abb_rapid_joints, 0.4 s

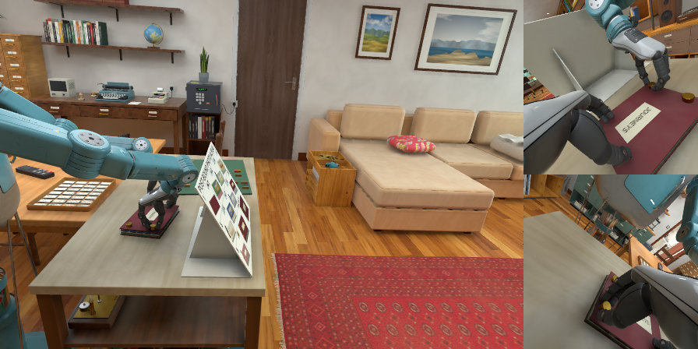R joints 69 10 -76 29 101 -93 -125, 493 -150 843, 0 0 -100, -76 65 0, 15, tips 15 31 125, 24 61 126, 7 62 125. L joints 49 2 -36 48 63 -58 -30, 552 -7 842, -21 -27 -94, -66 74 -6, 59, tips 18 -10 124, 21 -83 125, 5 -84 125. Torso joints 359. Base. Camera 293 -1109 1388, 49 79 -36, 86 -51 6
T_ROB_R: MoveAbsJ [69.1,10.2,-75.7,29.1,100.5,-92.6,-124.5], vmax, fine, tool0;
T_ROB_R: g_MoveTo 15.2;
T_ROB_R: Set_thumb [15.1,31.0,124.9];
T_ROB_R: Set_index [23.6,60.7,125.6];
T_ROB_R: Set_middle [6.5,61.8,125.4];
T_ROB_L: MoveAbsJ [49.2,2.3,-36.1,48.4,62.7,-57.9,-29.8], vmax, fine, tool0;
T_ROB_L: g_MoveTo 58.8;
T_ROB_L: Set_thumb [18.0,-10.0,124.0];
T_ROB_L: Set_index [21.2,-83.4,125.5];
T_ROB_L: Set_middle [5.1,-84.3,125.2];
Set_torso [358.6];
Set_base [0.0,0.0,0.0];

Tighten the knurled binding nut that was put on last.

T_ROB_R: MoveAbsJ [69.1,9.9,-75.7,28.5,100.5,-92.7,-124.9], vmax, fine, tool0;
T_ROB_R: g_MoveTo 0.0;
T_ROB_R: Set_thumb [16.0,43.0,121.3];
T_ROB_R: Set_index [23.2,55.1,124.0];
T_ROB_R: Set_middle [6.6,56.6,123.9];
T_ROB_L: MoveAbsJ [49.0,2.1,-36.1,47.4,62.8,-57.5,-30.6], vmax, fine, tool0;
T_ROB_L: g_MoveTo 58.6;
T_ROB_L: Set_thumb [15.3,-10.0,124.1];
T_ROB_L: Set_index [21.1,-83.6,125.5];
T_ROB_L: Set_middle [4.5,-83.3,124.9];
Set_base [0.2,0.1,0.0];
